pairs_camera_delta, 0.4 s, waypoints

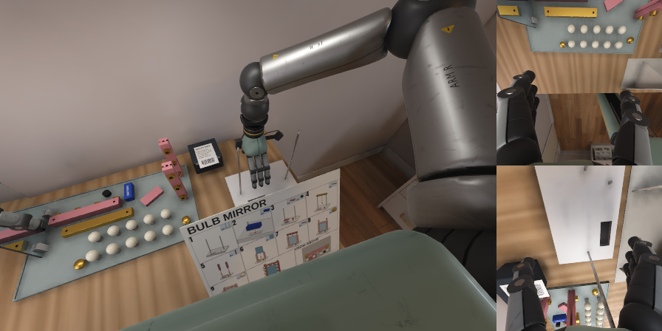R 14 1 667, -1 67 75, 35 70 -62, 126, tips 0 -81 142, 23 80 143, 0 80 143, -23 80 143. L -420 112 294, 0 60 80, 95 -24 18, 126, tips 0 76 145, 23 -74 147, 0 -74 147, -23 -74 147. Base. Head -17 53. Camera 1431, 0 -60 -80

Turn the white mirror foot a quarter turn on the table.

R: position x=-4 y=+69 z=+86 rotation rx=+0.2 ry=-0.4 rz=+0.4 thumb thumb_x=+0 thumb_y=+0 thumb_z=-1 index index_x=+0 index_y=+0 index_z=+0 middle middle_x=+0 middle_y=+0 middle_z=+0 ring ring_x=+0 ring_y=+0 ring_z=+0 | L: position x=+0 y=+0 z=+0 | head pan=+0.1 tilt=-0.1
